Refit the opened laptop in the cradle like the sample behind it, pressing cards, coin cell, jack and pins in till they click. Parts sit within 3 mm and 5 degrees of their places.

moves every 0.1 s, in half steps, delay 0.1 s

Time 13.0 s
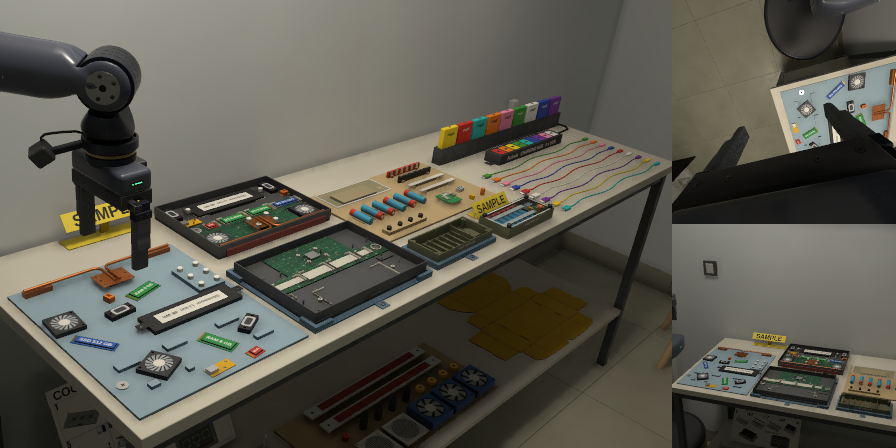C527 R435634475500600499427501568110e352560471

hold
B499498501
B498494505
B496487510
B494481514
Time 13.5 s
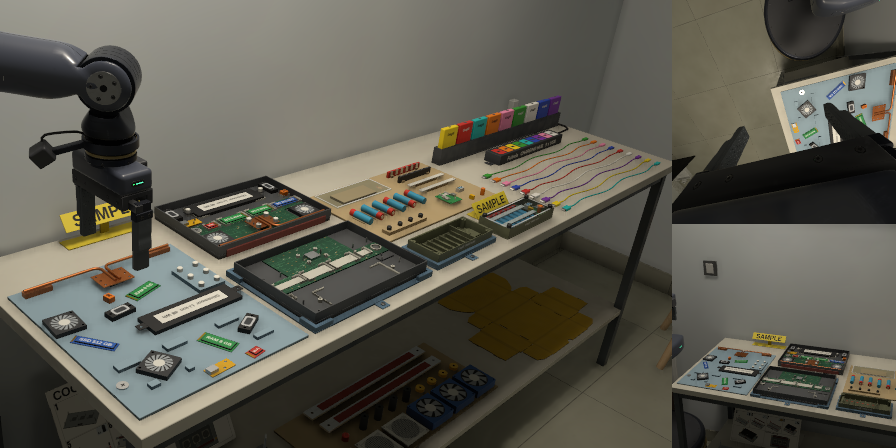C527 R436634475500600499426501567110e353560468

B493475519
B491469523
B489462528
B488457532
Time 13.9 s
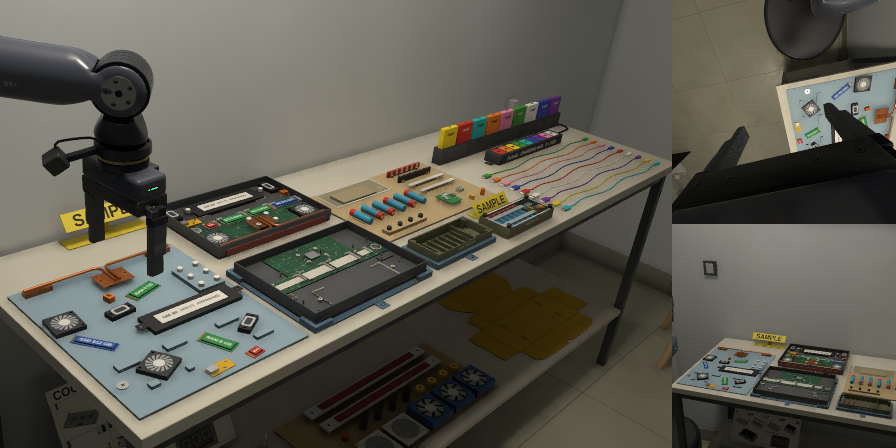C527 R442634470500600499421501562110e360560458

B487452536
B486448539
B484444542
B483440544
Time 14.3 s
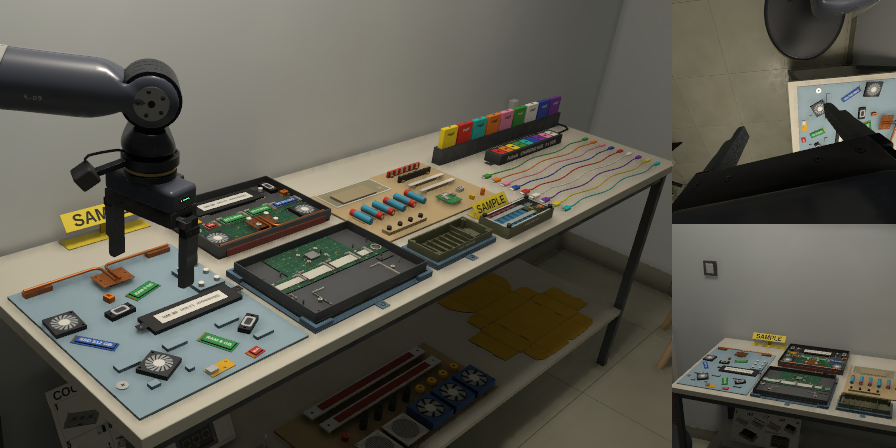C527 R453634463500600499414501552110e373560442

B483437546
B483435548
B482432551
B482431552
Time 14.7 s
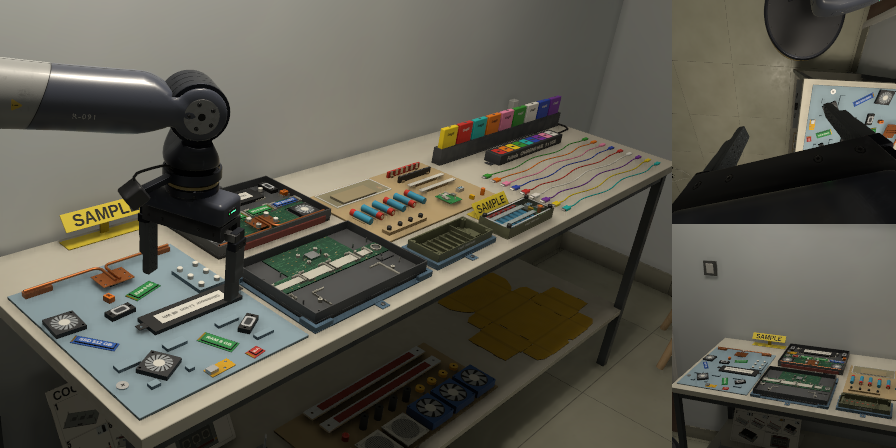C527 R468634456500600500408501539110e392560423

B482430552
B482430552
B482430552
B482431551
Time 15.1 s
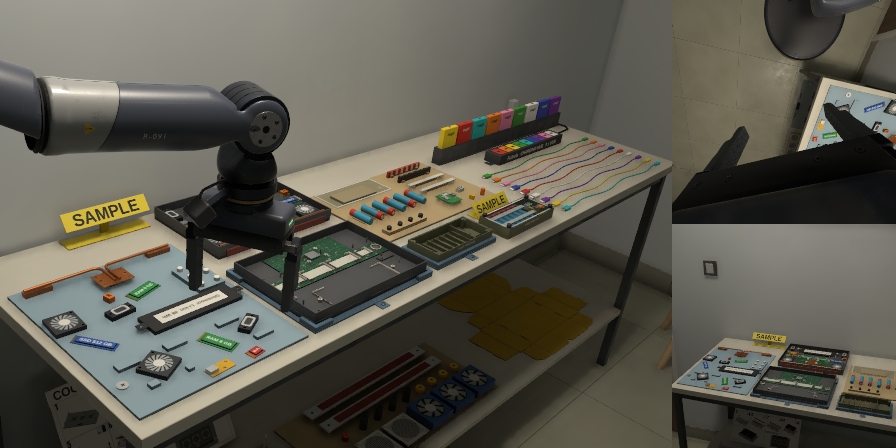C527 R487634450500600500402500522110e415560407

B482434549
B482436548
B483438546
B484442543
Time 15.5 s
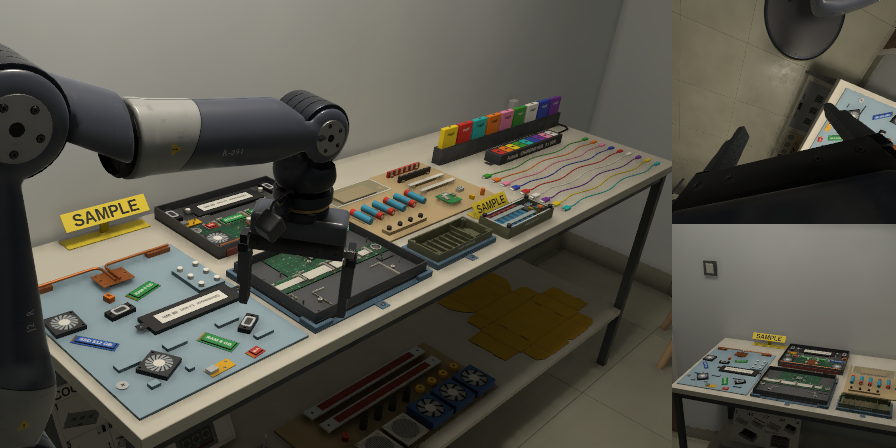C527 R501634449501600500400501509110e438560395

B486447540
B487450538
B487454534
B488460529
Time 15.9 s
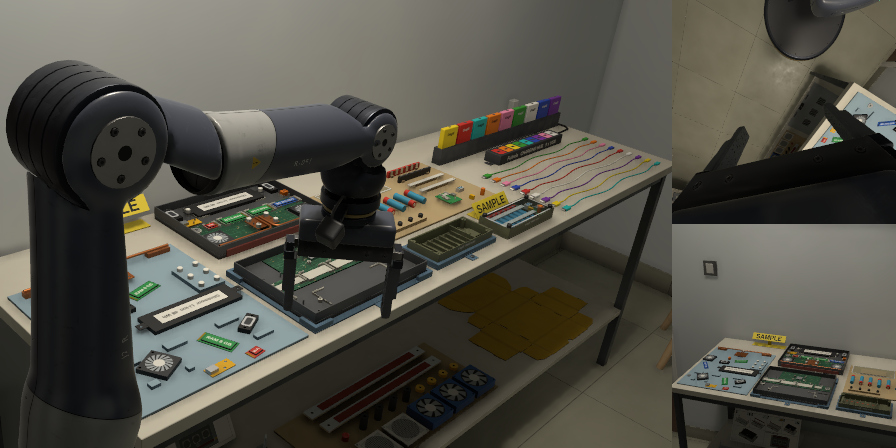C527 R515634449500600500400500496110e457560388

B490466526
B492472521
B493478517
B495484512
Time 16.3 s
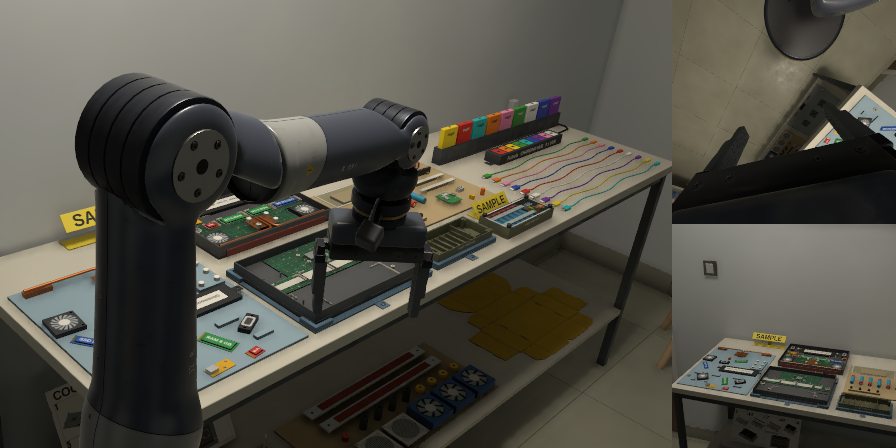C527 R521634450500600500400500491110e469560385

B497490507
B499496503
B502496504
B505489509
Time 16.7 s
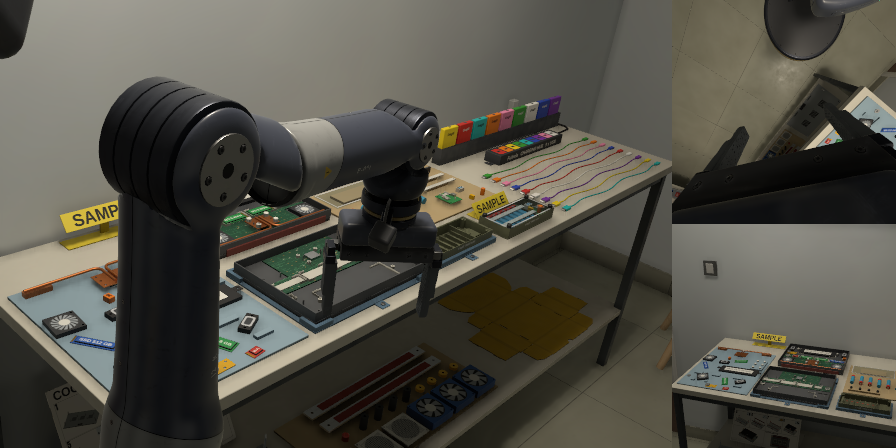C527 R522634450501600500401501489110e472560385

B507481515
B510473520
B513467525
B516460531
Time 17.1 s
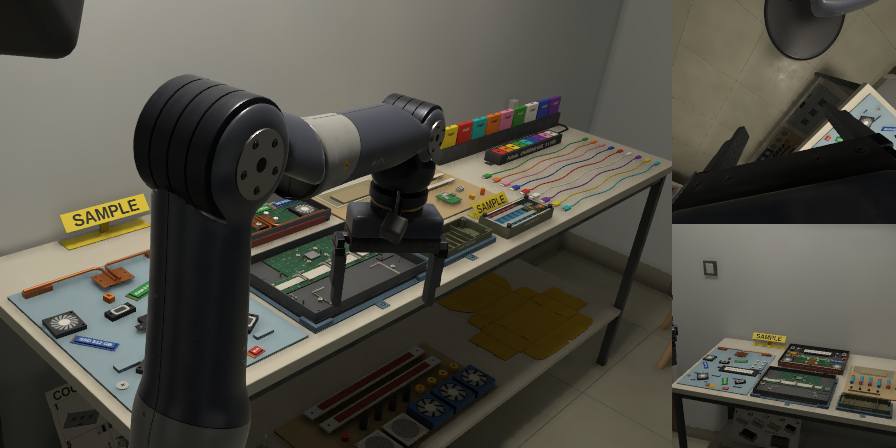C527 R527634459501600500401501483110e481560391

B519454536
B521450540
B522446543
B524441547
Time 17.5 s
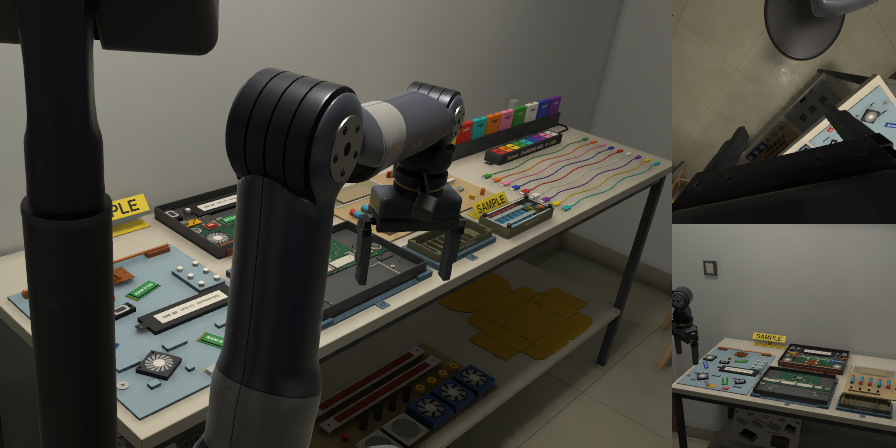C527 R536634477501600500404501472110e498560404

B526438549
B527436551
B527437551
B528436552
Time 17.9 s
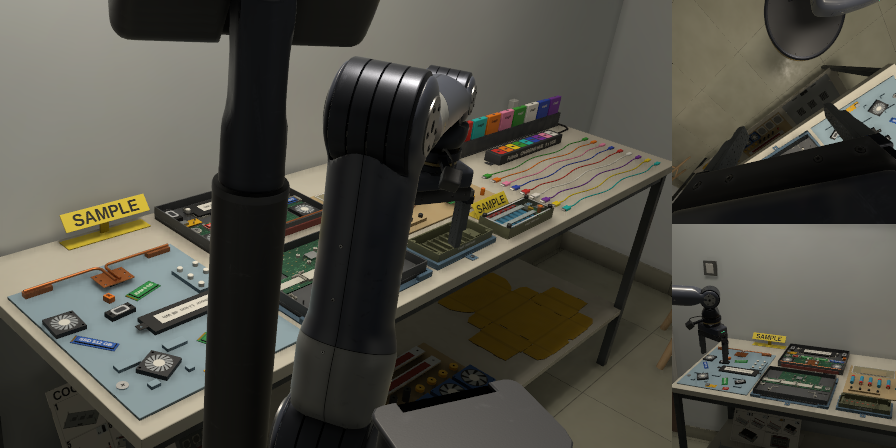C527 R543634502501600500410501457110e517560423

B527436550
B527436550
B525439548
B524444545
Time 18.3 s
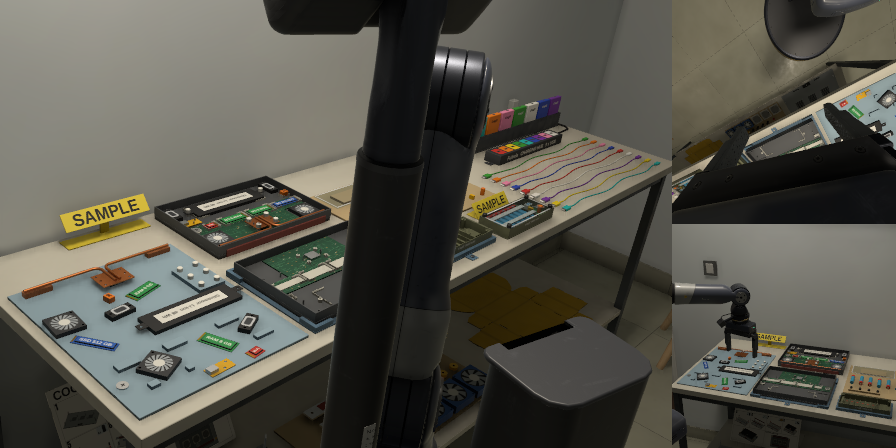C527 R547634527500600500417500444110e533560446

B522447542
B520452538
B517457534
B515463529
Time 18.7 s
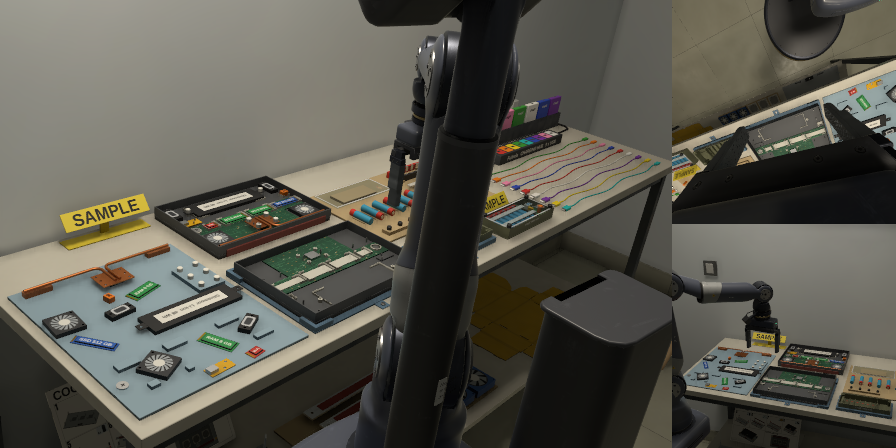C527 R547634547500600500424500435110e543560464

B512470524
B509476519
B506485512
B503492507
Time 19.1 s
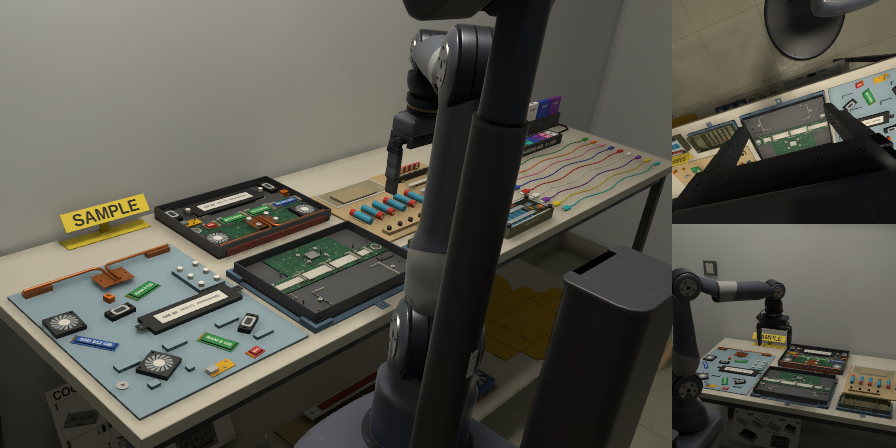C527 R547634557500600500428500430110e547560474

hold
hold
hold
hold
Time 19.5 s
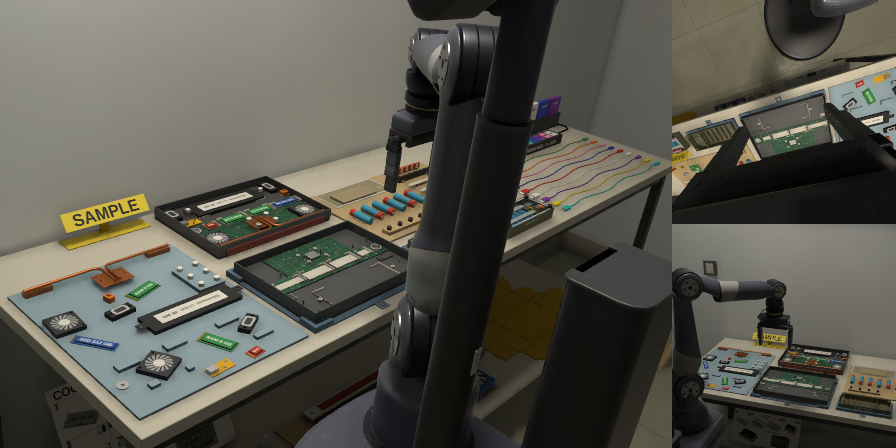C527 R546634557500600500429500430110e547560474

hold
R492500501
R478500502500504500500
R448504504500510500500
R418512504500516500490
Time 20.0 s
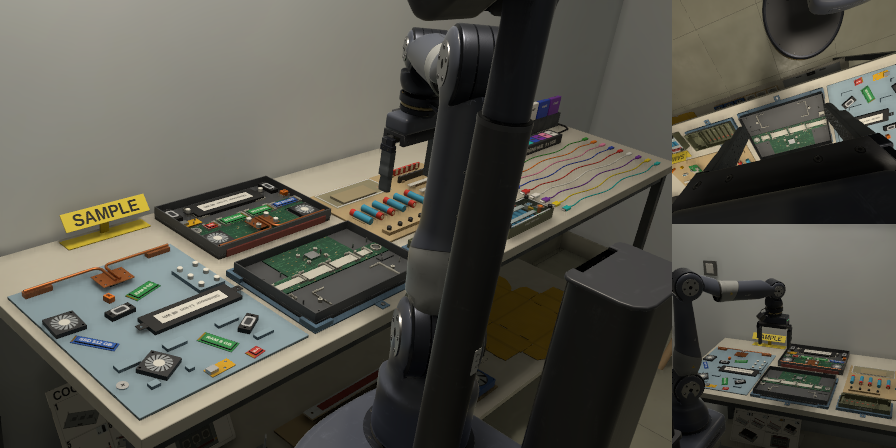C527 R541634558501600500426501432110e546560475

R390530506500526500500
R376550507500534500480
R370562508500540500500
R370566510500544502486
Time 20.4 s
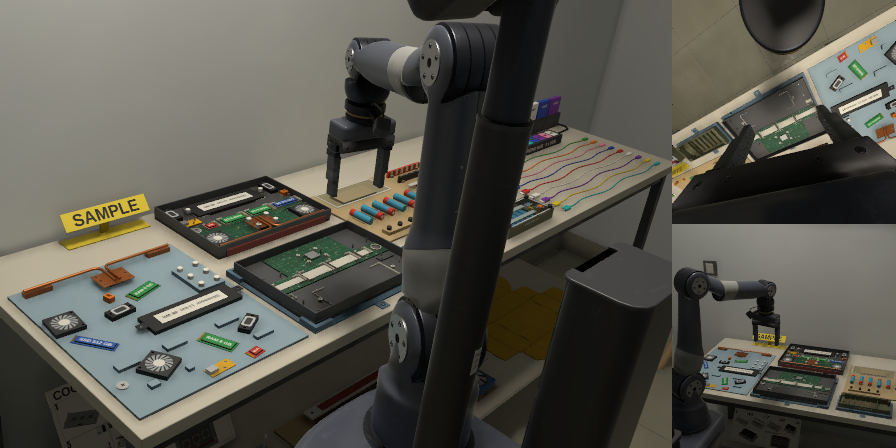C527 R515644560502600500412501452088e541562484

R372564510500546502500
R370566508500548502486
R368566508500548502500
R368566510500548502486
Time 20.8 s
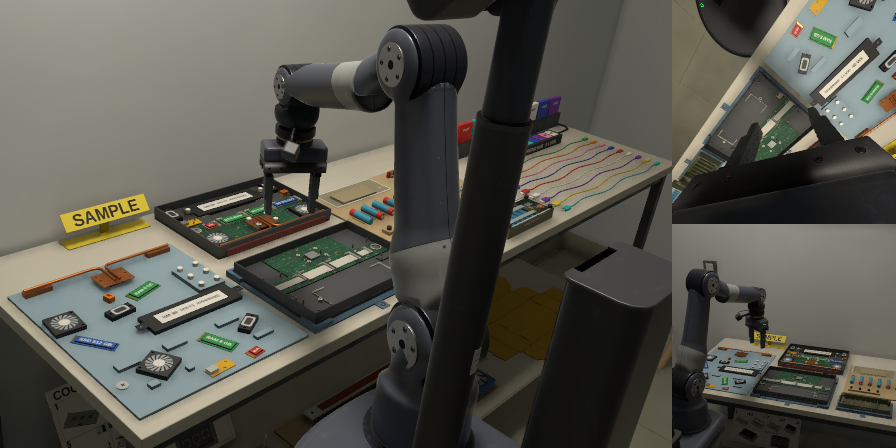C527 R486658562501600500401501485065e527567496

R370564510502548502500
R370566510502548502486
R370566510500548502500
R370566510500546502500
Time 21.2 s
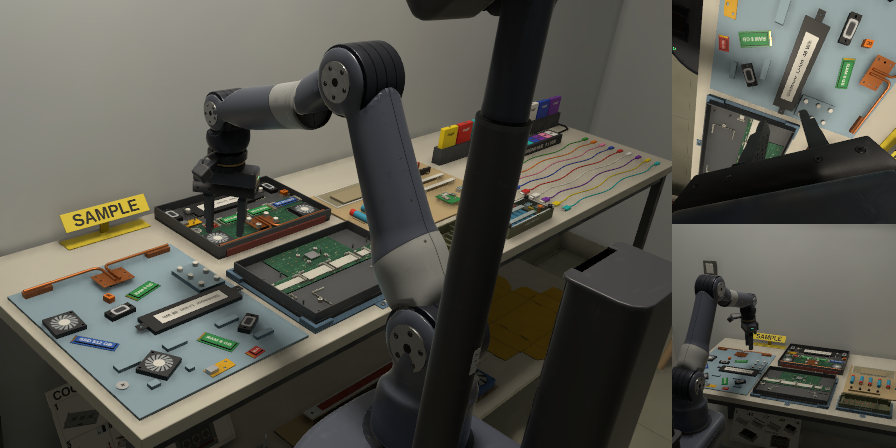C527 R454674565501600500403501525042e509579507

R372566510500538502500
R380564509502532502500
R402560507502524502500
R430554505500516502500
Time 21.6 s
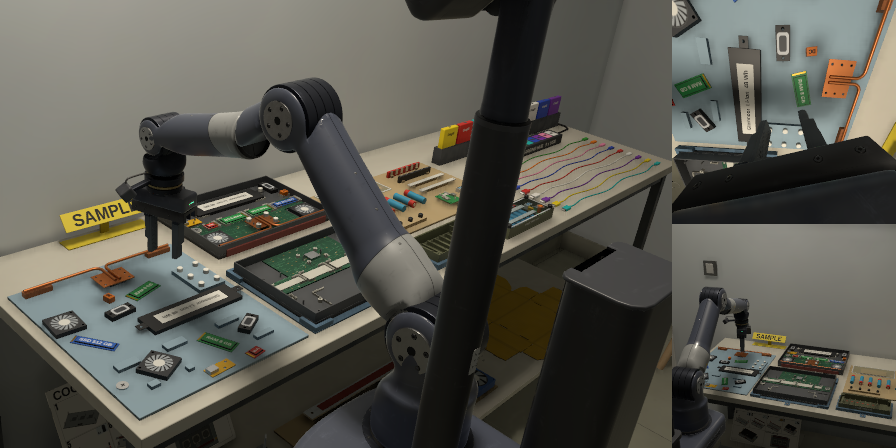C527 R430688566501600500411501545042e491597514

R462546505
R486540503500502502500
R498532502
R502524502
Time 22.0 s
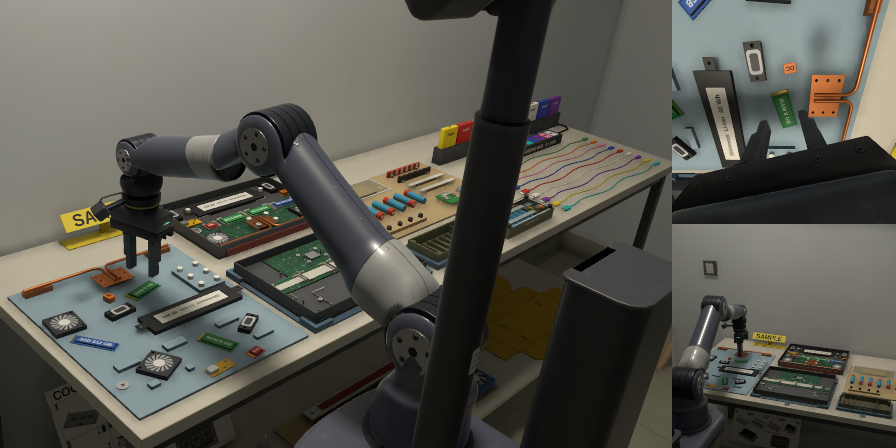C527 R427696567501600500412501547042e486605516

R502516502
R502510500
hold
R504502500
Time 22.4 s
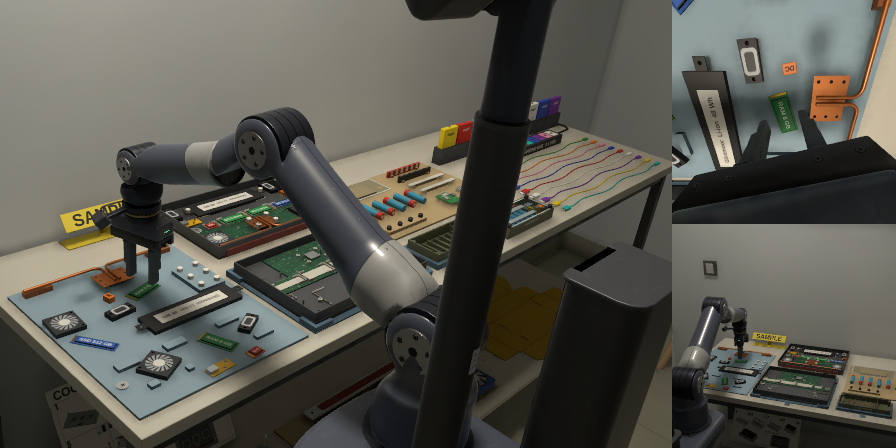C527 R427699567500600500412500547042e486606517

hold
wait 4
R502496498
hold
hold
